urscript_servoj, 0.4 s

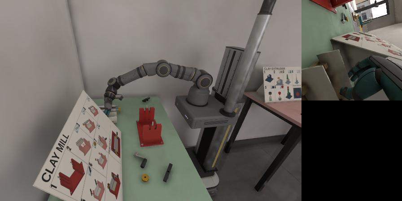R joints 8 69 0 48 62 64 -140, 669 68 53, 46 22 -86, -8 98 20, 24, tips 13 21 104, 18 57 106, 3 58 105. Torso joints 525. Base. Camera 555 751 536, -20 -85 -48, -98 20 5
servoj([0.1457, 1.2034, 0.0085, 0.8316, 1.0852, 1.1172, -2.4417])
rq_move(178)
set_thumb([0.013, 0.021, 0.104])
set_index([0.018, 0.057, 0.106])
set_middle([0.003, 0.058, 0.105])
set_torso([0.525])
set_base([0.000, 0.000, 0.0000])

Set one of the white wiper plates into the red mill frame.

servoj([0.1455, 1.2034, 0.0100, 0.8367, 1.0862, 1.1124, -2.4470])
rq_move(197)
set_thumb([0.013, 0.025, 0.104])
set_index([0.018, 0.052, 0.106])
set_middle([0.003, 0.055, 0.105])
